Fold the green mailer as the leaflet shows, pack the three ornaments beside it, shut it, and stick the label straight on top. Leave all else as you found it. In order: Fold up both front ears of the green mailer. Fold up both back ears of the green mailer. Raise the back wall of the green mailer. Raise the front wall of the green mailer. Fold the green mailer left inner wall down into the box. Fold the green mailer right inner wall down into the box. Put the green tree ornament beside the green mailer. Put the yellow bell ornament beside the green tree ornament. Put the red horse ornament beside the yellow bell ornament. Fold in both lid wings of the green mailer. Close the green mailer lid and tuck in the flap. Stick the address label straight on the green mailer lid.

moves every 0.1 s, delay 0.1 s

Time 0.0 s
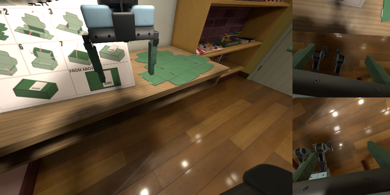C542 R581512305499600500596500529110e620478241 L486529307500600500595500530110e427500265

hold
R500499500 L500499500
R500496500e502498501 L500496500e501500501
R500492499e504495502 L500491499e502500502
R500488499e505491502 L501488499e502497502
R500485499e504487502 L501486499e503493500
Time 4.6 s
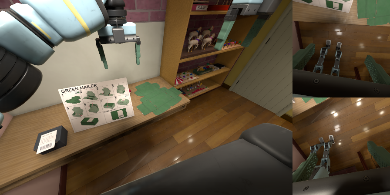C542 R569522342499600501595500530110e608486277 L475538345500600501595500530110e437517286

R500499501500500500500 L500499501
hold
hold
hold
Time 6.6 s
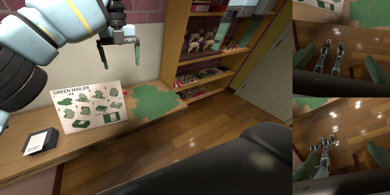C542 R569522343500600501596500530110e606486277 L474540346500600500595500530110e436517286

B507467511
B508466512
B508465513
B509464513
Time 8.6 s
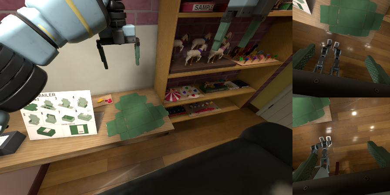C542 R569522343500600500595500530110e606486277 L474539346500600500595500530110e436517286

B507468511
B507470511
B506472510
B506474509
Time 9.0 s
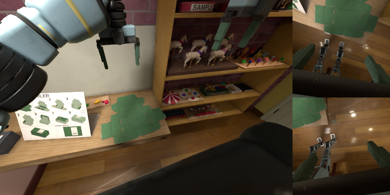C542 R569523343500600500595500530110e606486277 L474539346500600500595500530110e436517286

B506476508
B505478508
B504480507
B504482507
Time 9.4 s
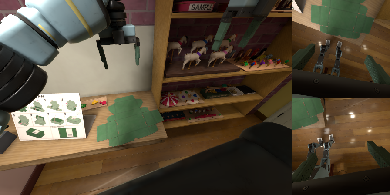C542 R569522343500600500596500530110e606486277 L474540346500600500595500530110e437517286

B504484506
B503486505
B502489503
B502492503
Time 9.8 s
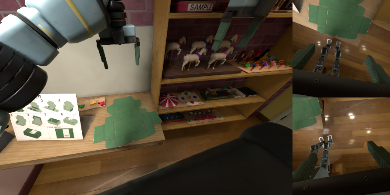C542 R569522343500600500596500530110e607486278 L474540346500600500595500530110e437517286

B502494502
hold
B500499500
hold
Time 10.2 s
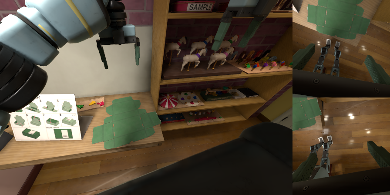C542 R569522343500600500595500530110e607486278 L474540346500600500595500530110e437517286

hold
hold
hold
hold
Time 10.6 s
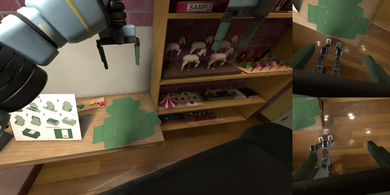C542 R569522343500600501596500530110e607486279 L474539346500600500595500530110e438517287

hold
R502500499501501499500
R504500499501503498500
R507499499502505497500
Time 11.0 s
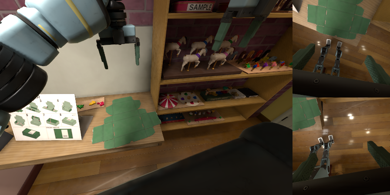C542 R569522343501600501596499528110e608486278 L474539346500600500595500530110e438517287

R510500499503506497500
R513503498503506497500e504498490
R515507498502504497500e505499490
R517513499501500498500e508503491
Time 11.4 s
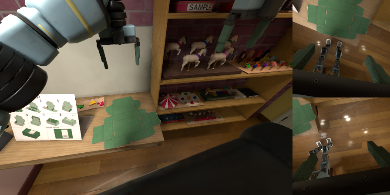C542 R574523343505600505598494520110e609485275 L474539346500600500595500530110e437517287

R516522501500493501500e513508494
R514527501499488504500e515512496
R511529501498485505500e515513497
R509534500498483506500e515515499
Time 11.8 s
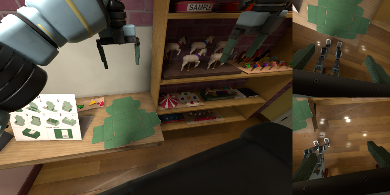C542 R581533343502600505595497532110e614488272 L474539346500600500595500530110e437517287

R507535499498482507500e516516498
R505538498498481507500e516518499
R503542496499479508500e516520499
R500544494500478510500e517522498
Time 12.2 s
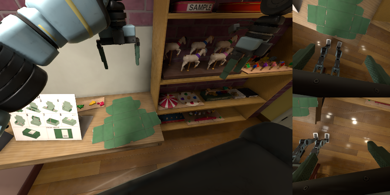C542 R583549342491600501582507557110e621496272 L474540346500600500595500530110e438517287

R497545492500477511500e517524499
R493546490501476511500e516525500
R487552487502477513500e516530501
R480559485499489516500e517537503
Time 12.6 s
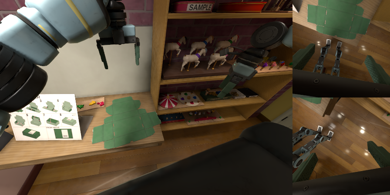C542 R582570339475597496555517582110e628506272 L474539346500600500595500530110e437517287

R481555488492510513500e514538506
R486543493487525508500e510533506
R489535496485529505500e508531505
R490531496485529504500e507530503
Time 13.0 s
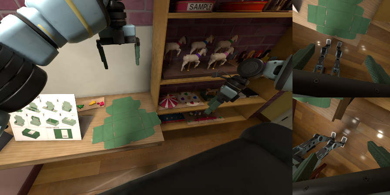C542 R575592334458590491564537567110e634521273 L474539346500600500595500530110e437517286

R489532496484528504500e506532503
R487533496483527504500e504537505
R484536496483523502500e502543507
R481536498487515501500
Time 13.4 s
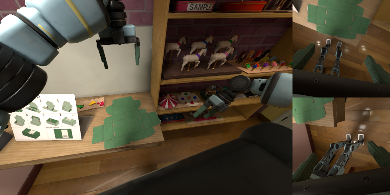C542 R569606332448585489581553525110e637536275 L474539346500600500595500530110e437517287

R477536500491508500500e493546514
R473532501493503499500e489540518
R468528502495501498500e484536522
R465526502496499497500e481533524
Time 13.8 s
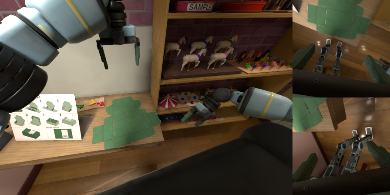C542 R559621332447583483583555509110e634555281 L474539346500600500595500530110e437517287

R463523501496498496500e478528526
R462520502497497495500e475523528
R463515503500496494500e473517528
R464514503501496493500e472513528
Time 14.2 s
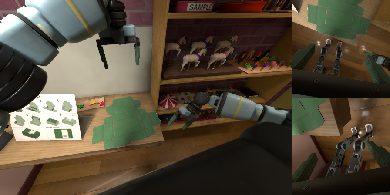C542 R542631333453585476586550509110e624568293 L474539346500600500595500530110e437517287

R465510504502496492500e471508529
R468507504503496491500e470503528
R470505505505496491500e470500525
R473503506506496492500e471497523
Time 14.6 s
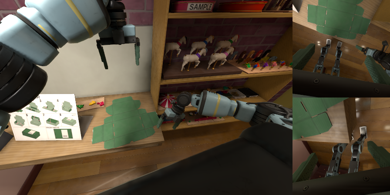C542 R528635335466591477591538516110e612572305 L474539346500600500595500530110e438517287

R477503506506496492500e472495522
R480502507506496492500e474493520
R482499508507497492500e475491517
R484498508507498493500e478491514
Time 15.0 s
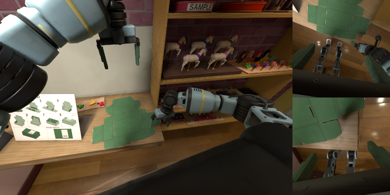C542 R518636338479596483594525524110e599570315 L474539346500600500595500530110e438517287

R486498508507498494500e480491512
R489499507506498495500e483492511
R491497507506498495500e486491509
R493497506505499496500e488493507
